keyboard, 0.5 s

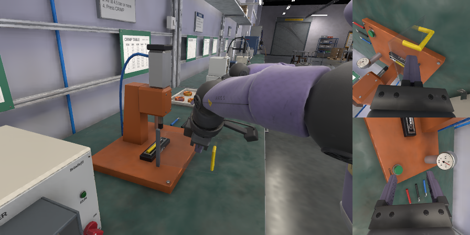R 91 228 681, -69 72 -8, -69 -63 36, 56. L 64 249 445, -3 85 52, -32 49 -81, 0. Camera 360, 1 36 93, 100 -3 0

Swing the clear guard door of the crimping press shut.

R> d1 r1 w1 z11 L> a7 w83 i2 q2 j9
